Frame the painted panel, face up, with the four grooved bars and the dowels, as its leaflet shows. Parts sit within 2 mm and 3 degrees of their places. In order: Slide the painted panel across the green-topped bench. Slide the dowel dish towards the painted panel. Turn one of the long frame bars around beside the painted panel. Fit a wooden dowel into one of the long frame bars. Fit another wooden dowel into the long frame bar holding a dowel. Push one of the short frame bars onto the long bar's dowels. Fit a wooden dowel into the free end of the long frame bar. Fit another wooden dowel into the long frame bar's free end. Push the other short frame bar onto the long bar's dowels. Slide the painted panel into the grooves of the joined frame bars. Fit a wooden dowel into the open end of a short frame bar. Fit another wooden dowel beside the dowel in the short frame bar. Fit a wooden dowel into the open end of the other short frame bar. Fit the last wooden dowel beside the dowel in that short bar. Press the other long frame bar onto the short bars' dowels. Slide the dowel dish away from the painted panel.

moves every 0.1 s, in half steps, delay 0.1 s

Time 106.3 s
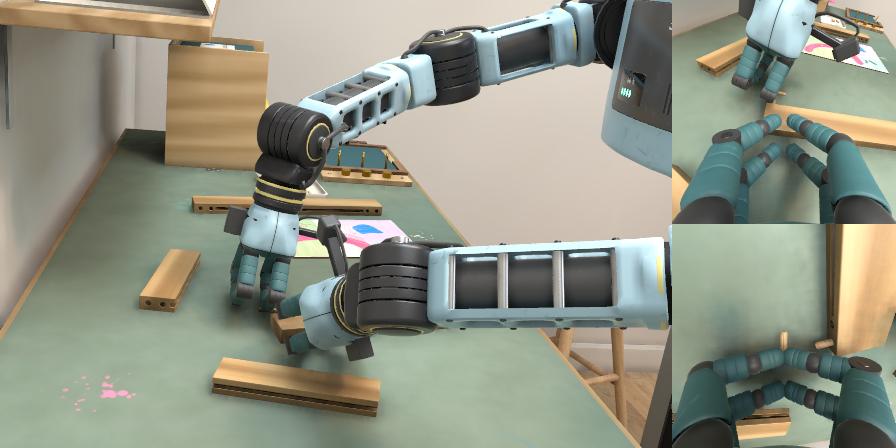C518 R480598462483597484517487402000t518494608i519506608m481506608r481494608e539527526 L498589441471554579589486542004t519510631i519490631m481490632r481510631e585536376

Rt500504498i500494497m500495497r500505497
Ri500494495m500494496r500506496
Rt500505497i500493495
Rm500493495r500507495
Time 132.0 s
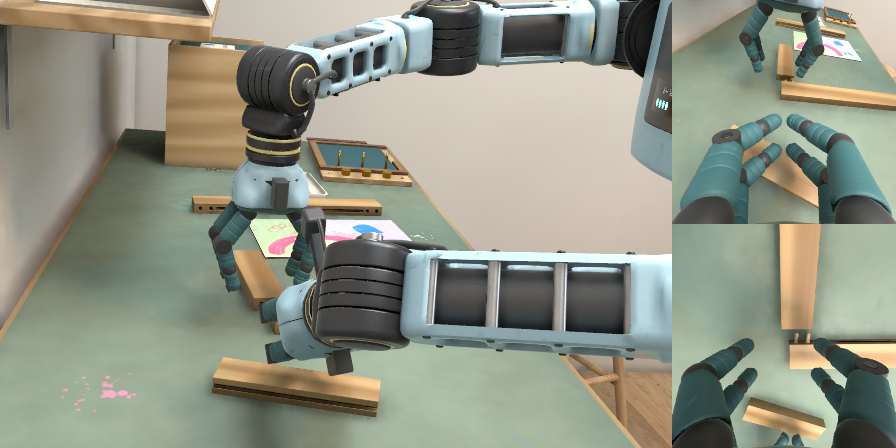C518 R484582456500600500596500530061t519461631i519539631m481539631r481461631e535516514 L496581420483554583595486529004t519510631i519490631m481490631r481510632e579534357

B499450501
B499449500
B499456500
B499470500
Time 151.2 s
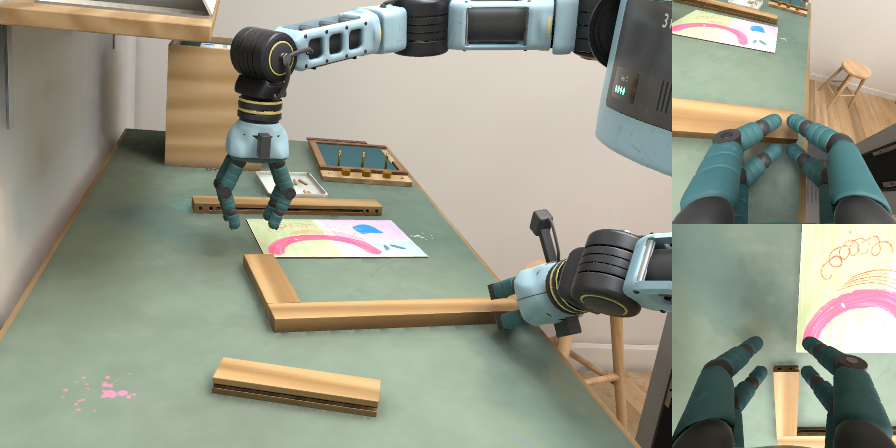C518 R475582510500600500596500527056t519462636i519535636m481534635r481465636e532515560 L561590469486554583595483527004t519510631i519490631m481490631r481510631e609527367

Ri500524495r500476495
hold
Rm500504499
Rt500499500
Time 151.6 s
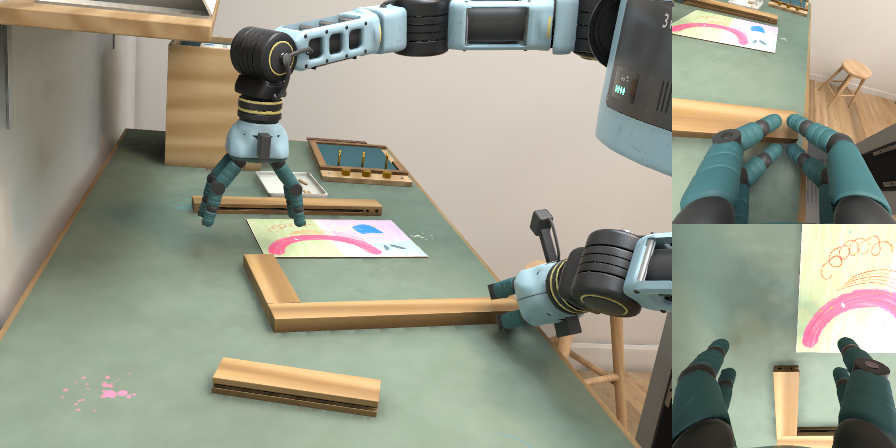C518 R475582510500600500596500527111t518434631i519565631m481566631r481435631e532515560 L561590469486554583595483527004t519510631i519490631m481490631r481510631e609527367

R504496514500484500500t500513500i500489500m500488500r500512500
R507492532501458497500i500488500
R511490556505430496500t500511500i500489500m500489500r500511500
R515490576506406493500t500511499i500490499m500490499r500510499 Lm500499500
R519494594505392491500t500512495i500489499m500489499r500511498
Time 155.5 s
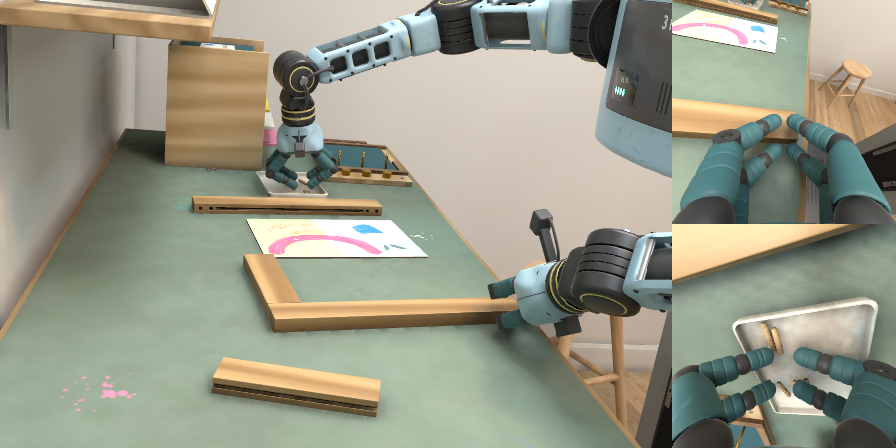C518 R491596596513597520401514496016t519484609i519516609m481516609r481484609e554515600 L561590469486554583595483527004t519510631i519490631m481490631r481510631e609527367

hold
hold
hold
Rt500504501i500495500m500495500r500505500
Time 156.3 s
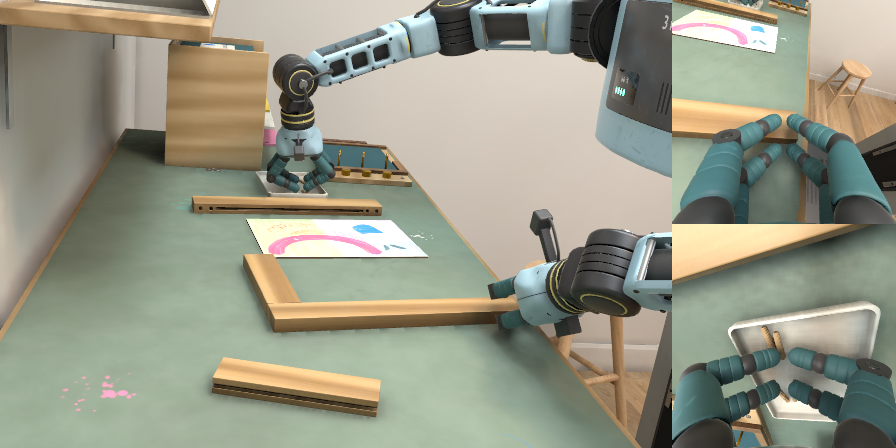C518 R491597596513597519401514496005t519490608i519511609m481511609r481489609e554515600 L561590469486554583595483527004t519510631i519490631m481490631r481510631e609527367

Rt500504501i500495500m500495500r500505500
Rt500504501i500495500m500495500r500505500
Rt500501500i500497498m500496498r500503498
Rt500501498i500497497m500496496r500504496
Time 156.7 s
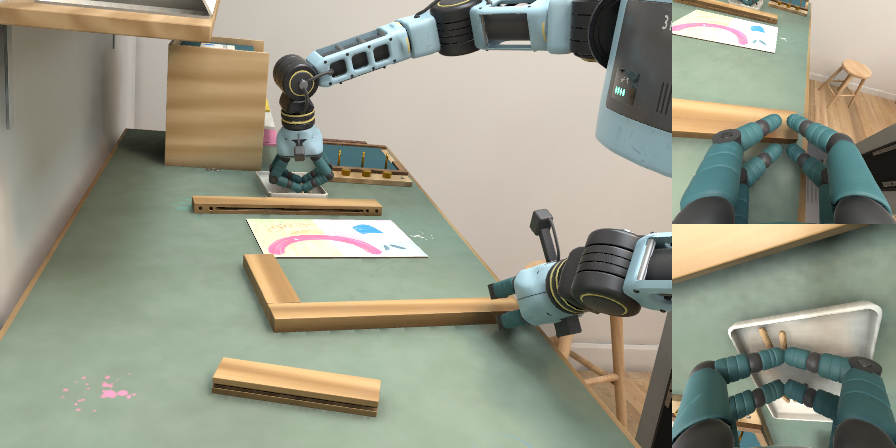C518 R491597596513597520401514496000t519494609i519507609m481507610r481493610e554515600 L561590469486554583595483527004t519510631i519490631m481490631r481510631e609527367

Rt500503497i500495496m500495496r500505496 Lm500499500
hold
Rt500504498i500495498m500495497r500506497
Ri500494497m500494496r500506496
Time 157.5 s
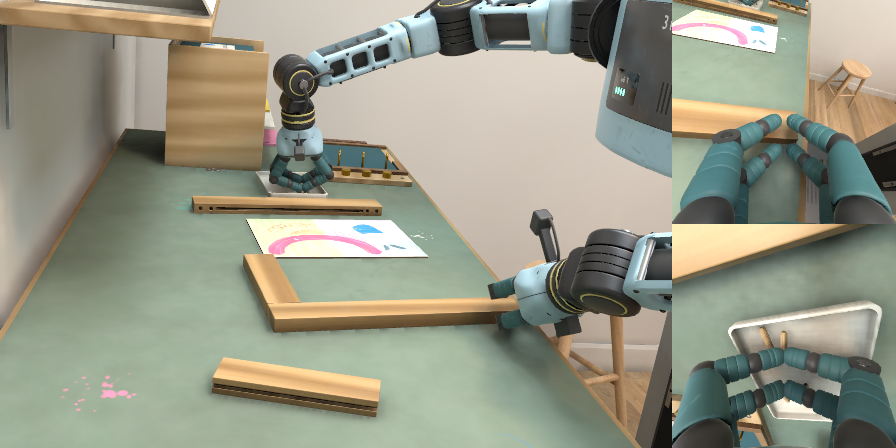C518 R491597596513597519401514496000t519494609i519507609m481506609r481495609e554515600 L561590469486554583595483527004t519510631i519490631m481490631r481510631e609527367

R502496499
R502490499t500507495i500490493m500491493r500509493
R502480499
R503468497t500507494i500489492m500490492r500510492 Lm500498500
R515456478500498500500
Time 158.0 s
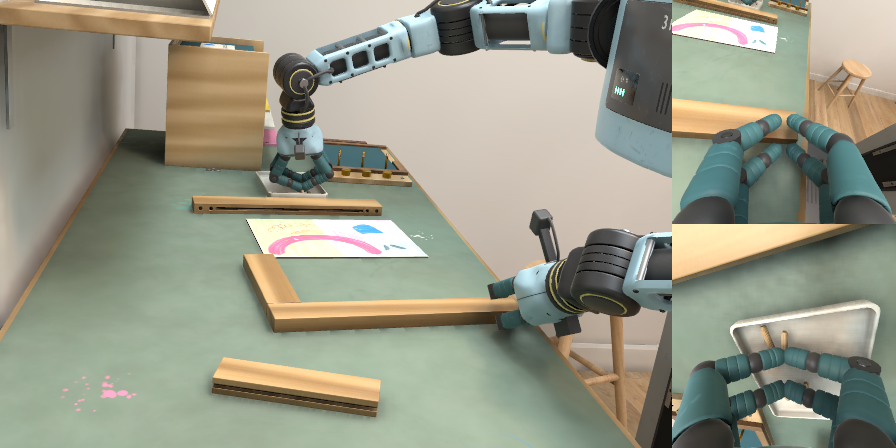C518 R491596596513597520401514496000t519494609i519507610m481506609r481495609e554515600 L561590469486554583595483527004t519510631i519490631m481490631r481510631e609527367

R532450454500496500500t500508494i500488490m500489491r500511491 Lm500498501
R555452420500492500500
R575460392499490498500t500508493i500487489m500488490r500512490e524480520
R588470369499490498500
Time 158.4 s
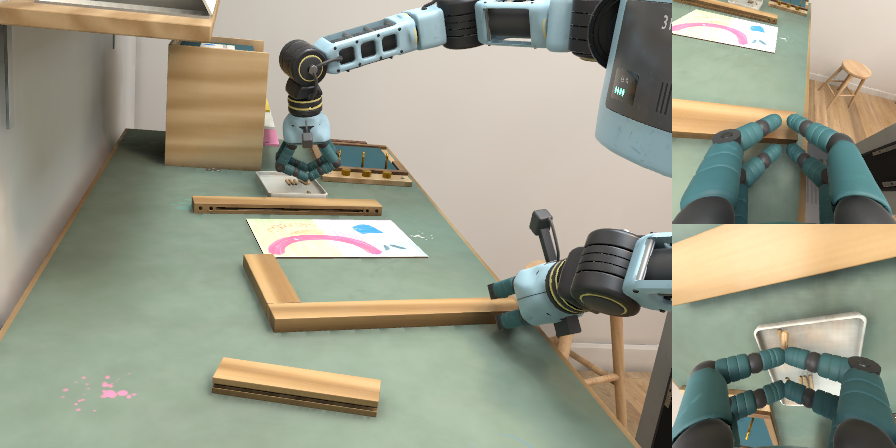C518 R495589590512597520401514494000t519494609i519507610m481506609r481495609e557512603 L561590469486554583595483527004t519510631i519490631m481490631r481510631e609527367

R596478359501490497500
R600486353501492497500
R602492352498492496500
R603496349498492496500 Lm500499501
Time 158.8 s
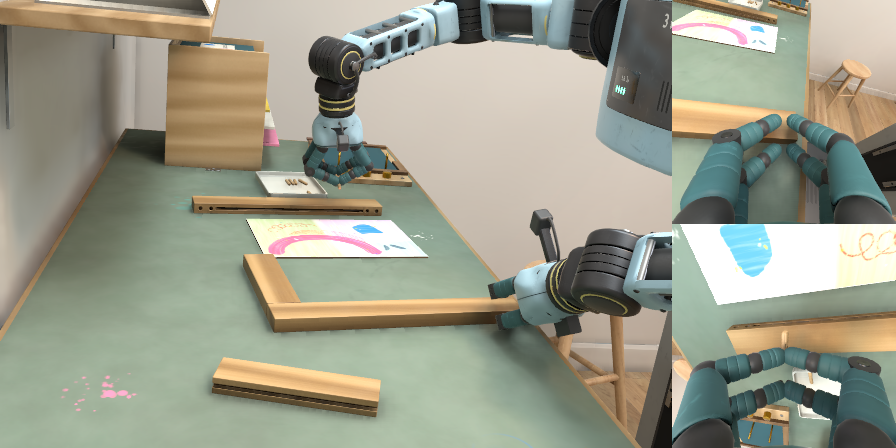C518 R508585570511597521402514488000t519494609i519507610m481505609r481495609e559511605 L561590469486554583595483527004t519510631i519490631m481490631r481510631e609527367

R603500349498492496500e452506460
R603504349498492496500e441510445
R601508350498492496500e433514429
R601512350498492496500e427522410
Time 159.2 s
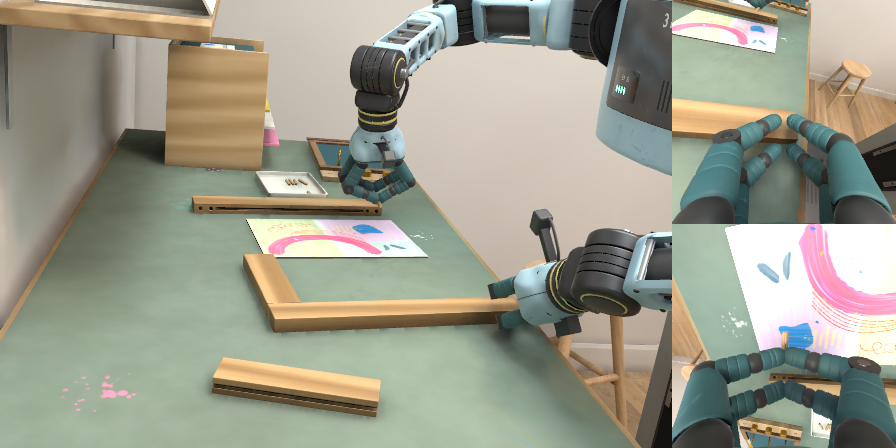C518 R523585546511597522402515484000t519494609i519507610m481505609r481495609e552512599 L561590469486554583595483527004t519510631i519490631m481490631r481510631e609527367

R601514350498492496500e425526395
R601518350499492498500
R600522353497492499500
R591526363497492499500 Lm500498500
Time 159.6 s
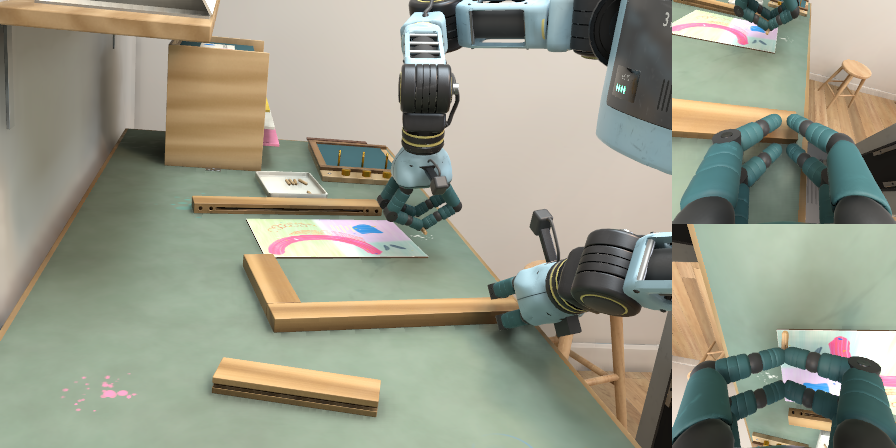C518 R538587523511597523403516480000t519494609i519507610m481505609r481495609e541515584 L561590469486554583595483527004t519510631i519490631m481490631r481510631e609527367

R582528376497492497500
R569530397498492496500
R555530415498492496500
R542532436
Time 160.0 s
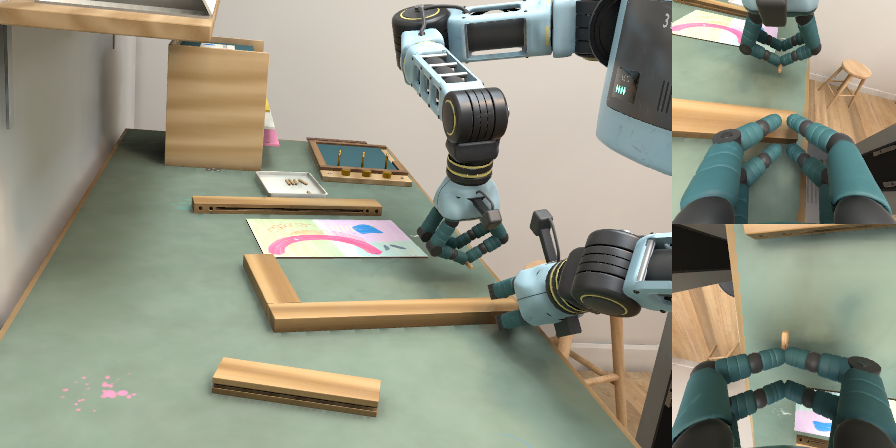C518 R551591503511597523405517475000t519494609i519507610m481505609r481495609e534521564 L561590469486554583595483527004t519510631i519490631m481490631r481510631e609527367

R530532452
R518528471
R509522485
R505514496498500501500
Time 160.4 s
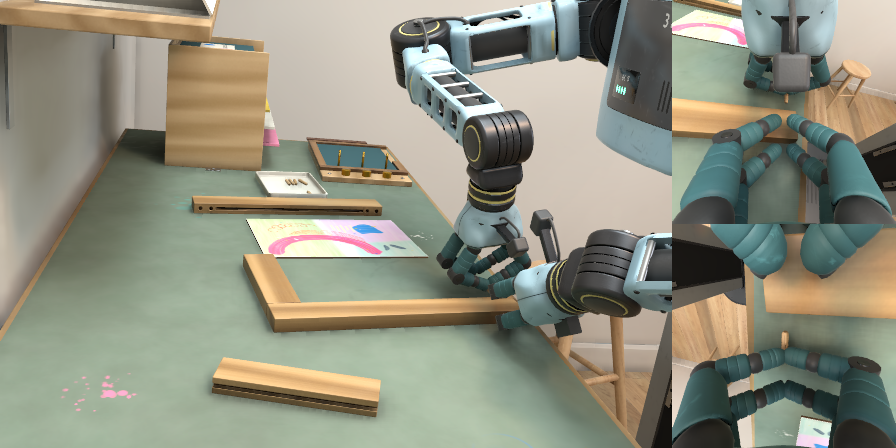C518 R557596494511596524405518473000t519494609i519507610m481505609r481495609e533526554 L561590469486554583595483527004t519510631i519490631m481490631r481510631e609527367

hold
hold
hold
hold
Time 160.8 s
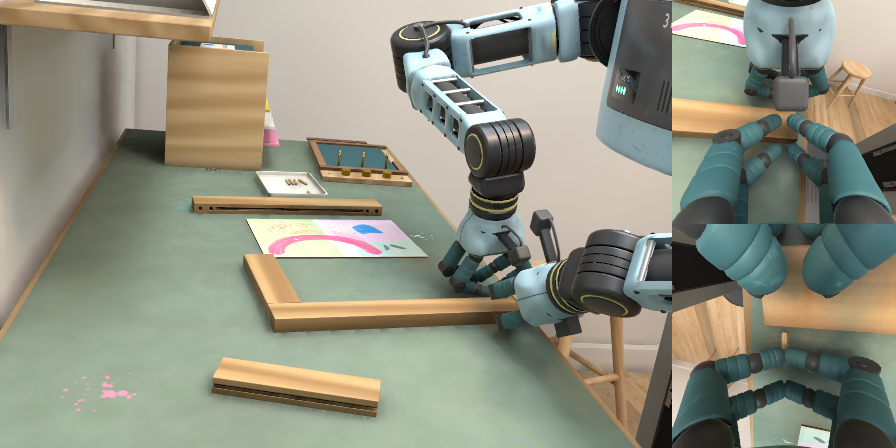C518 R557598493511597523405518473000t519494609i519507610m481505609r481495609e534527553 L561590469486554583595483527004t519510631i519490631m481490631r481510631e609527367

Rt500505497i500492494m500493495r500507495
Rt500501500i500499500m500499500r500501500
Rt500498500i500502500m500502500r500498500
Rt500496500i500504500m500504500r500496500 Lm500499501
Rt500492500i500508500m500507499r500492499
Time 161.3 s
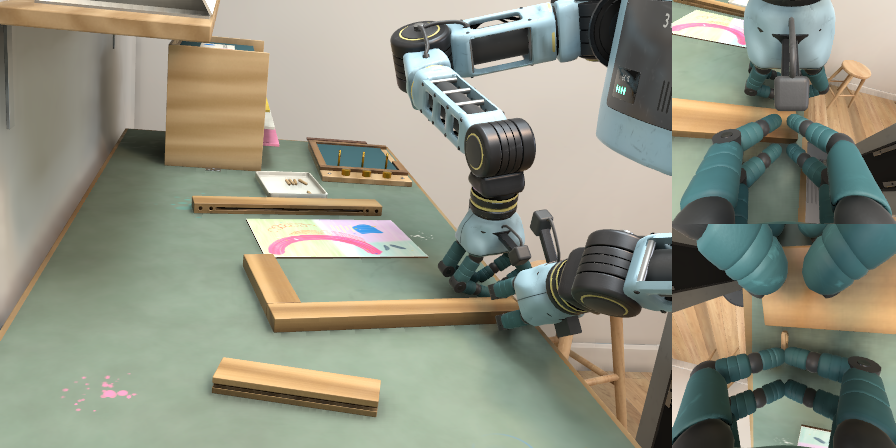C518 R557598493511597523405517473000t519494609i519507610m481507610r481494610e534527553 L561590469486554583595483527004t519510631i519490631m481490631r481510631e609527367

hold
Ri500504500
Ri500502500r500498500
Lm500498501
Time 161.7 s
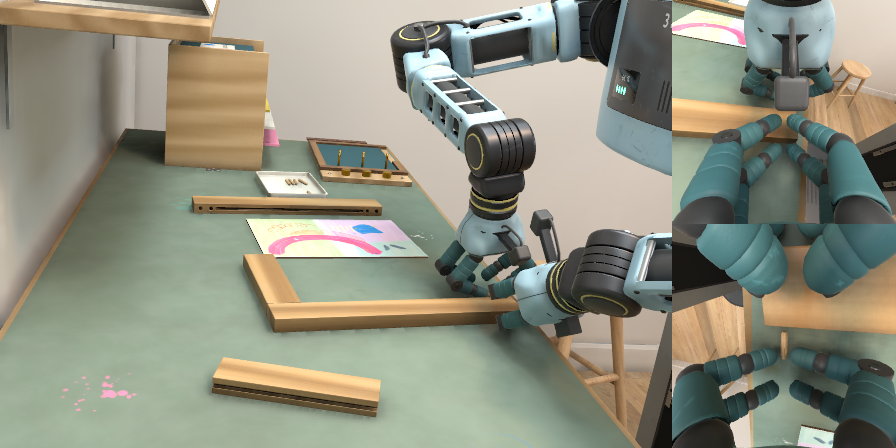C518 R557598493511597523405517473011t519486609i519514609m481513609r481487609e534527553 L561590469486554583595483527004t519510631i519490631m481490631r481510631e609527367

hold
hold
Ri500501499
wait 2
Rt500505500i500496500m500495500r500505500
hold
Rt500505500i500496501m500495500r500505500
Rt500505500i500496500m500495500r500505500
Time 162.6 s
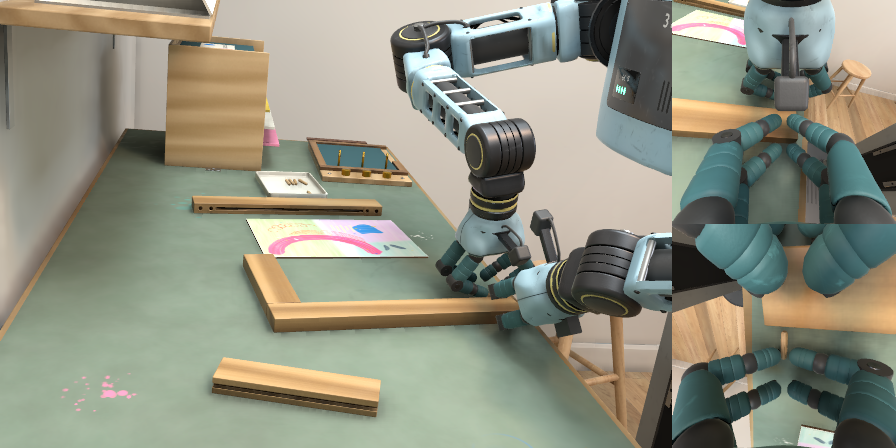C518 R557598493511597523405517473005t519490609i519512609m481510609r481490609e534527553 L561590469486554583595483527004t519510631i519490631m481490631r481510631e609527367

Rt500505500i500495500m500495500r500505500
Ri500495500m500496500
Ri500495500
Rt500502498i500497498m500496497r500504497 Lm500498500
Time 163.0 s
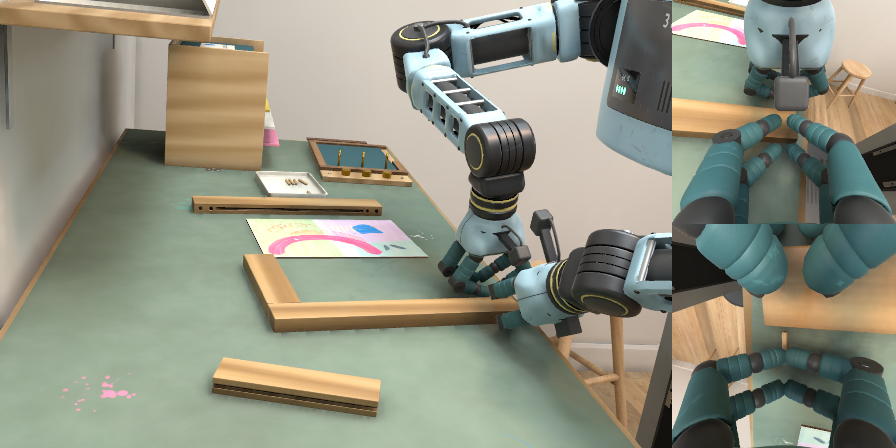C518 R557598493511597523405517473000t519495609i519508609m481507610r481494610e534527553 L561590469486554583595483527004t519510631i519490631m481490631r481510631e609527367

Rt500503497i500496496m500495496r500505496
Rt500505496i500495495m500494495r500506495
Ri500494495m500493495r500507495
Ri500493495
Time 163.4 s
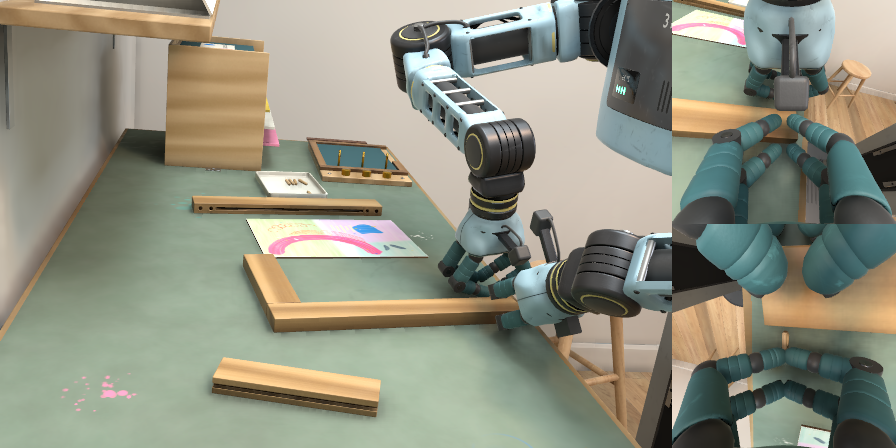C518 R557598493511597523405517473000t519495609i519508609m481506609r481494609e534527553 L561590469486554583595483527004t519510631i519490631m481490631r481510631e609527367

Lm500498501
Rt500505496i500492494m500492494r500508494
hold
Rt500506495i500491492m500491493r500509493
hold
Rt500507495i500489491m500490492r500510492
hold
Rm500489491r500511491
Rt500508494i500488490
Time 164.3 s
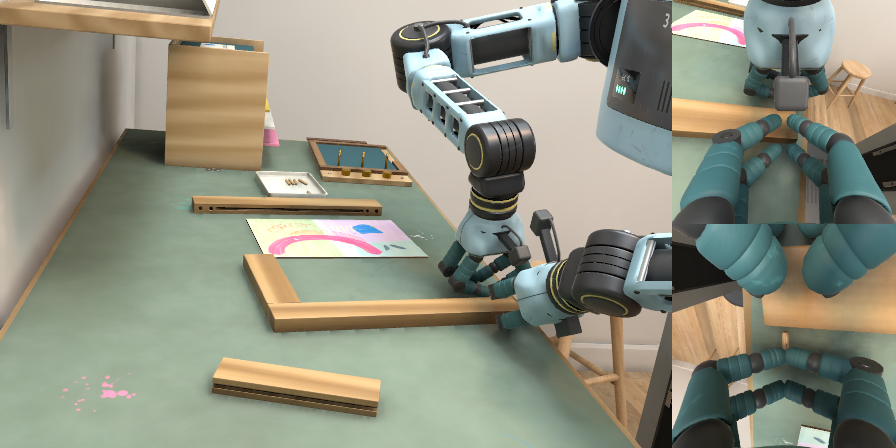C518 R557598493511597523405517473000t519495609i519508609m481505609r481495609e534527553 L561590469486554583595483527004t519510631i519490631m481490631r481510631e609527367

Ri500487489m500488490r500512490
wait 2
R504492498500498500500
R505486496498496501500
R507486491
R505492487
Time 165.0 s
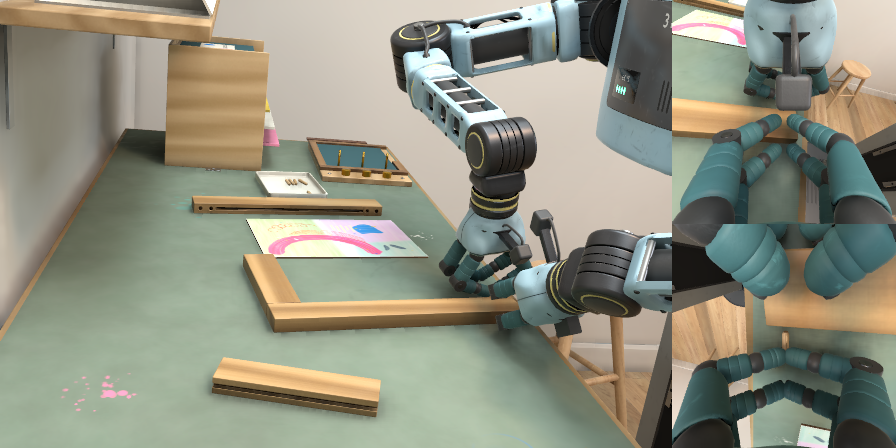C518 R557597493511597523405517473000t519495609i519508609m481505609r481495609e534526553 L561590469486554583595483527004t519510631i519490631m481490631r481510631e609527367

R505496487500498500500
R505498487
R506500489
R506500489 Lm500498501
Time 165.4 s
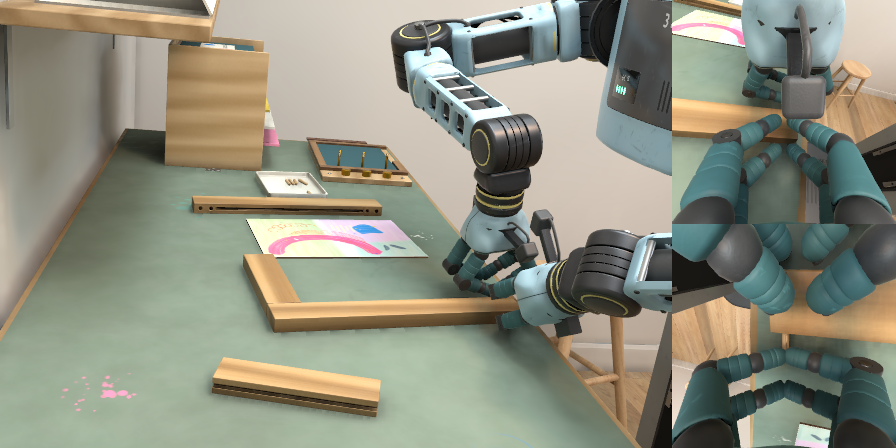C518 R558596491511597523406517471000t519495609i519508609m481505609r481495609e533526551 L561590469486554583595483527004t519510631i519490631m481490631r481510631e609527367

R504500489
R504500489
R503498492t500507494i500489491 L500500504
Rm500487490
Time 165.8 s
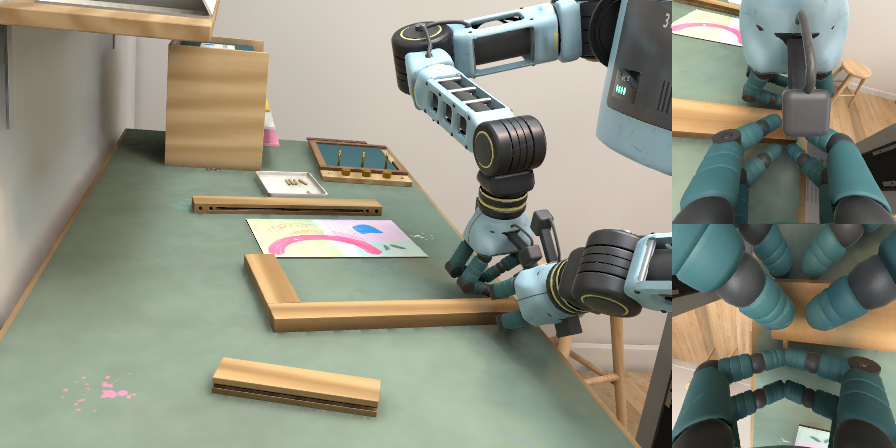C518 R558596489511597523406517471000t519497608i519506608m481505609r481495609e534527549 L561590468486554583595483527004t519510631i519490631m481490631r481510631e609527367

hold
R501500502
hold
Rr500513490
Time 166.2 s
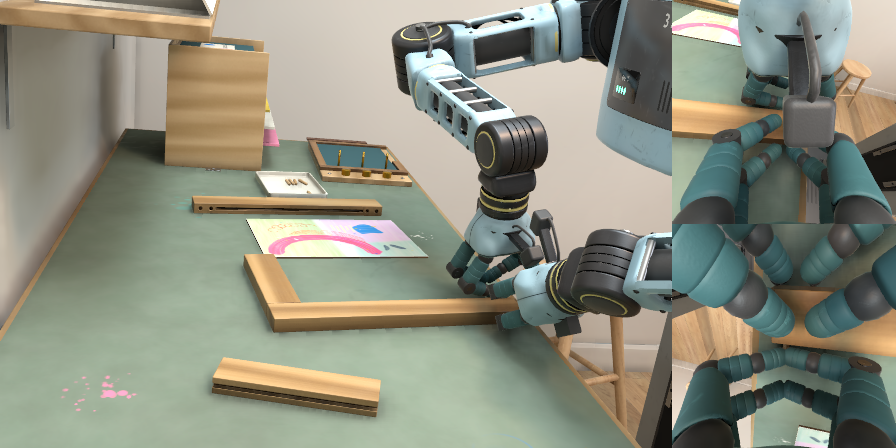C518 R559596488511597523406517471000t519496608i519506608m481505609r481495609e534527548 L561590469486554583595483527004t519510631i519490631m481490631r481510631e609527367

Rt500506495i500491492m500490491r500510491 Lm500498502
Rt500502497i500496496m500495495r500505495
Rt500499500i500501500m500500499r500501499
Rt500499500r500500499 Lm500498501
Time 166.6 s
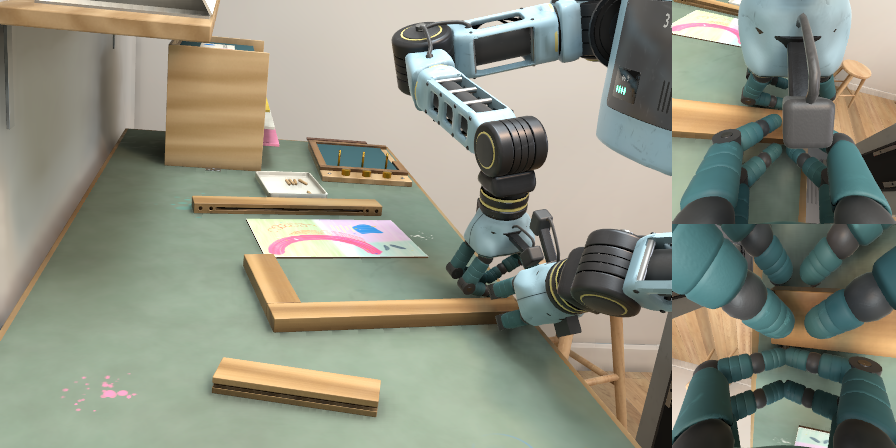C518 R559596488511597523406517471000t519496608i519507608m481505609r481495609e534527548 L561590469486554583595483527004t519510631i519490631m481490632r481510631e609527367

hold
Ri500500499m500499498
hold
R502498504i500499499 Lm500497500
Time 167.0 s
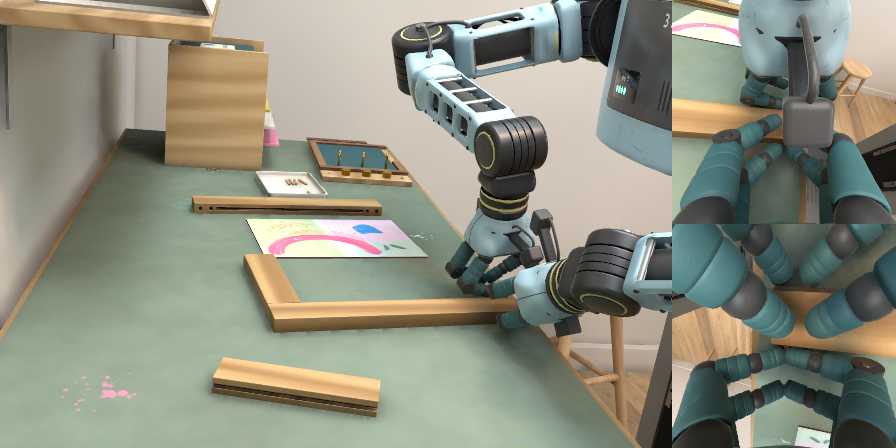C518 R559596488511597523406517471000t519495609i519508609m481507609r481493609e534527548 L561590469486554583595483527004t519510631i519490631m481490632r481510631e609527367

Rt500502498i500497497m500497497r500503497
Rt500505496i500492494m500492494r500508494
Rt500505496i500491494m500491493r500508493
Rt500502499i500497498m500497498r500503498
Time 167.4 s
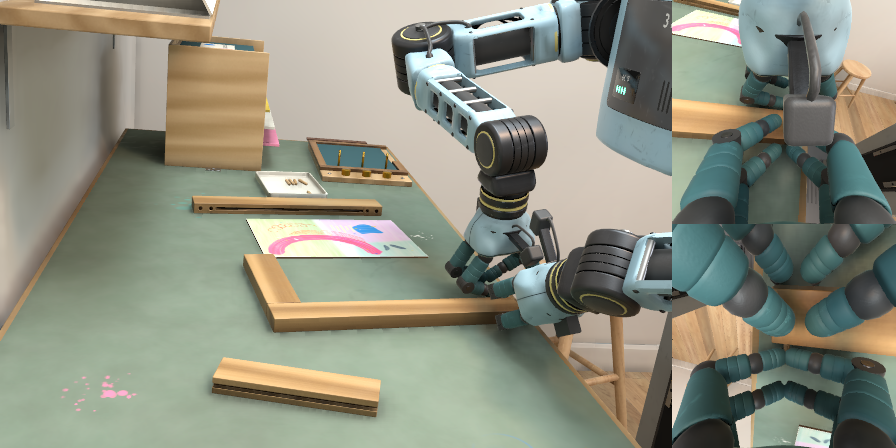C518 R559596489511597523406517471000t519495608i519508608m481506608r481494608e534527548 L561590469486554583595483527004t519510631i519490631m481490631r481510631e609527367

Rt500499501i500501501m500501500r500499500
hold
Rt500498500i500501500m500502500r500498500
Rt500494501i500505501m500506501r500494501
Rt500489501i500509501m500510501r500490501
Rt500489501i500509501m500510501r500490501
Rt500493500i500506500
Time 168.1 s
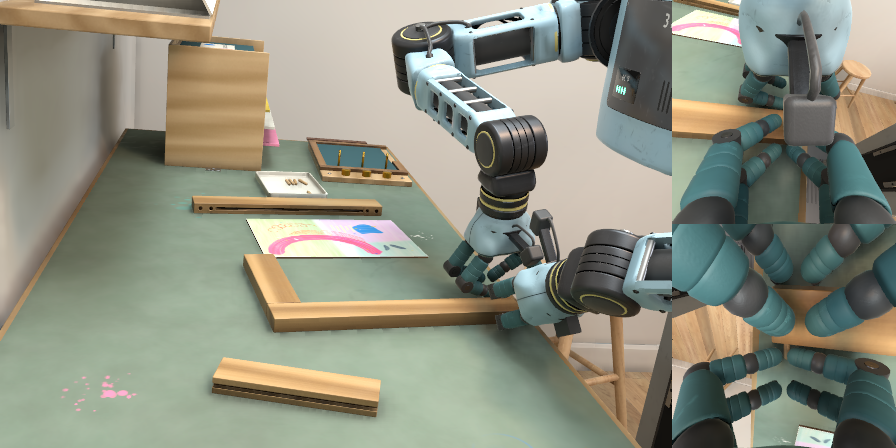C518 R559596489511597523406517471007t519489609i519512609m481512609r481488609e534527548 L561590469486554583595483527004t519510631i519490631m481490631r481510631e609527367

Rt500498500i500502500m500503500r500497500
Rm500501500
Rt500501500m500499500r500501500
R499500509i500499500
R495500524
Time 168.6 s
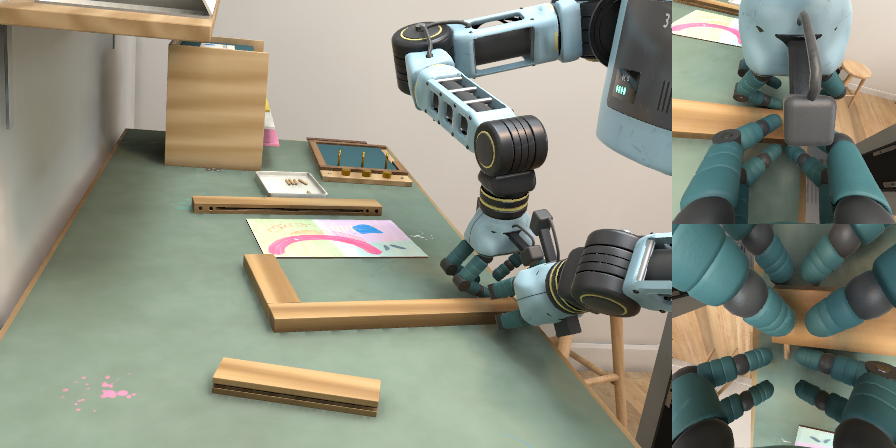C518 R559596489511597523406517471018t519483609i519518609m481518609r481482609e534527548 L561590469486554583595483527004t519510631i519490631m481490631r481510631e609527367

R495500535498500496500m500499500
R502502536495502489500t500501500i500499500m500499500r500501500
R513506529494504481500 Lm500498501
R519508520492506477500
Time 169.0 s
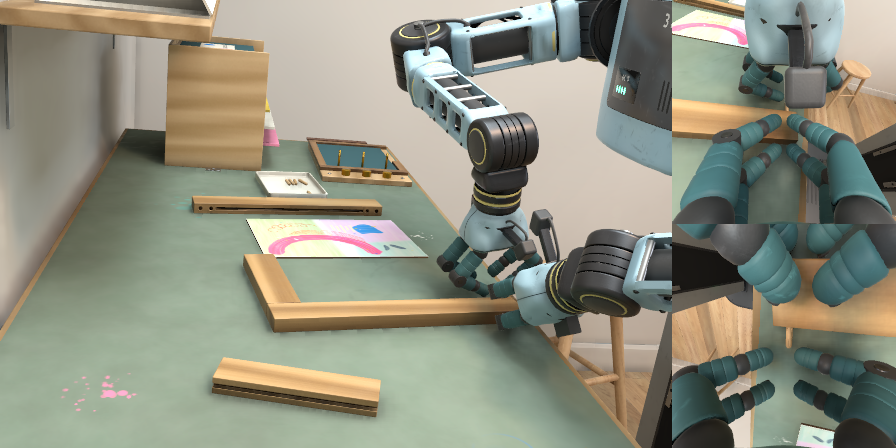C518 R558596492512597522406518471017t519483609i519517609m481517609r481483609e534526553 L561590469486554583595483527004t519510631i519490631m481490631r481510631e609527367

R523510514493508473500
R527510512492508471500
R525508507492506475500
R517506499 L501500506
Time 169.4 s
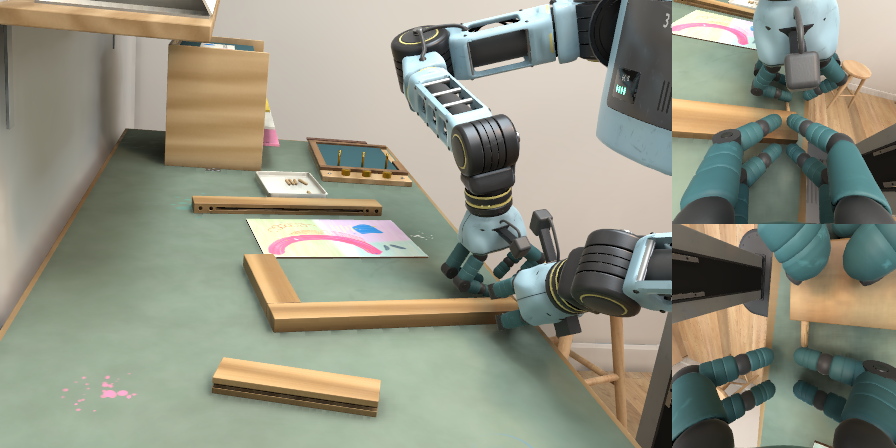C518 R562597495526595517409530473015t519484609i519516609m481516609r481484609e535529559 L561590469486554583595483527004t519510631i519490631m481490631r481510631e609527367

R511502491
R507500486 L499500509
R506500484 L499500509
R508500483i500501501 L498500512
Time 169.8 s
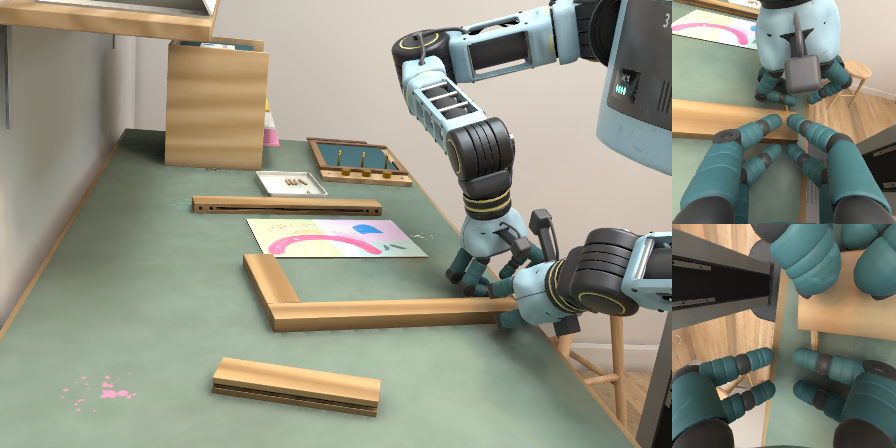C518 R564598494533593515410535474014t519484609i519515608m481516609r481484609e536530560 L561590469486554583595483527004t519510631i519490631m481490631r481510631e608527367

R507502482 L499500513
R507502482i500504503 L497500514
R505504487i500505504 L499500513
R505504491i500506506
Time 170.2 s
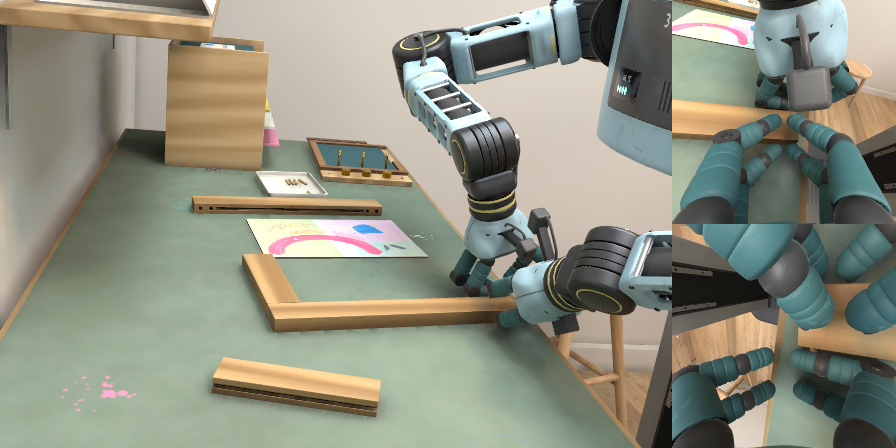C518 R565597491532594514410535474011t519484609i519512605m481516609r481484609e535531558 L561590470486554583595483527004t519510631i519490631m481490631r481510631e608528367

Ri500508507
hold
Ri500510508
Ri500511509
Ri500512509
Ri500513509 Lm500497502
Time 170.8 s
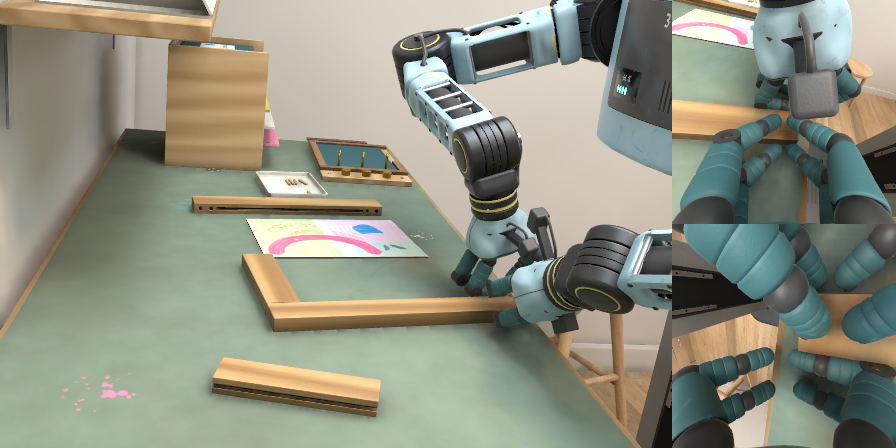C518 R565597490532594513410534474012t519484609i519512606m481516609r481484609e535531557 L561590470486554583595483527004t519510631i519490631m481490631r481510631e607528367

Ri500513509
Ri500514510
Ri500515510
Ri500516510
Ri500516510
Ri500517510
hold
R502506499i500518510
R501502502i500518510 Lr500500501
R498502510i500519510
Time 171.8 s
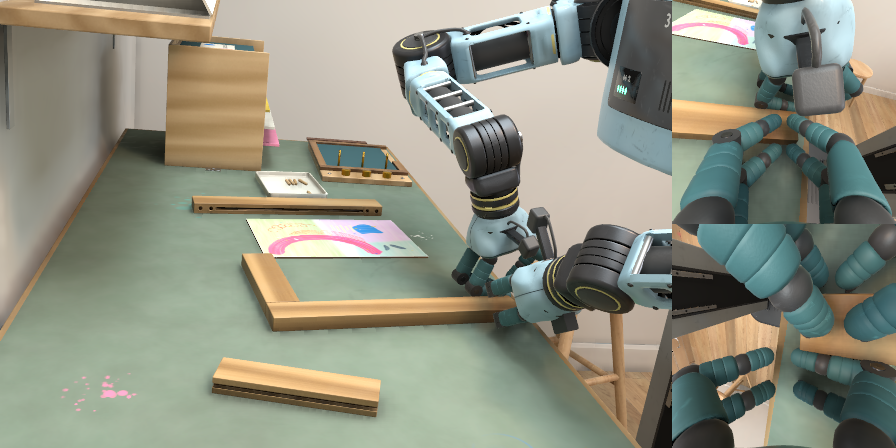C518 R565597490532594513410534474013t519484609i519514608m481516609r481484609e535530557 L561590470486554583595483527004t519510631i519490631m481490631r481510631e607528367

R493504520 Lm500497502
R491506530
R488506538i500516507
R489506540i500515506
